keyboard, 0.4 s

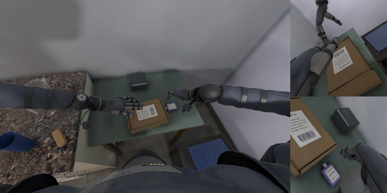R 173 542 312, 1 100 -4, -62 4 78, 96, tips 15 -12 123, 21 106 124, 4 106 125, -12 107 122, -28 104 102. L -108 537 246, 26 96 2, -93 26 -25, 29, tips 56 -104 74, 27 -144 96, 5 -151 105, -18 -145 97, -40 -123 85. Base. Head -6 56. Camera 671, 0 83 56, 100 0 0

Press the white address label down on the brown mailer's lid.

R> a43 f1 s27 k1 q15 l2
